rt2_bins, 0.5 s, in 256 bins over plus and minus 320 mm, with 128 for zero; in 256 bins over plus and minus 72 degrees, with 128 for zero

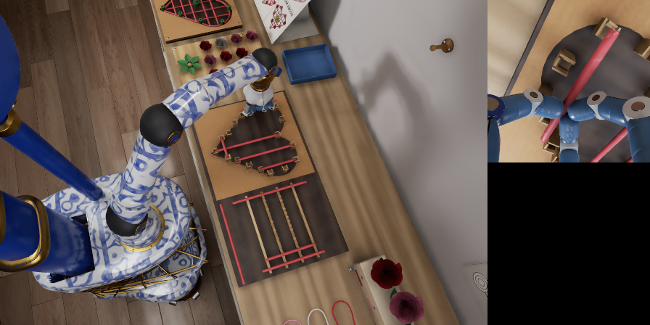R 520 242 57, 1 0 -100, 3 -100 0, 4, tips 0 -14 132, 7 4 133, -7 4 133. Base. Camera 258 -270 1092, 15 31 -94, 95 -29 6

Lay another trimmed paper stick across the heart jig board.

0 128 128 123 128 128 126 255 128 128 128 128 128 128 128 128 128 128 128 128
